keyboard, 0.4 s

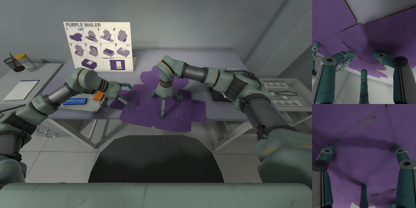R 46 523 399, 0 100 0, -93 0 -36, 142, tips 0 -82 146, 72 40 146, -72 41 146. L -152 503 424, 58 78 23, -82 55 17, 55, tips 0 34 146, 31 -18 147, -31 -18 147. Base. Head 0 53. Camera 1288, 0 80 60, 100 0 0

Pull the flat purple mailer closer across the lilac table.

R> a13 s31 q7 middle 1 -1 0 L> a15 s56 k5 z6 thumb 0 1 -1
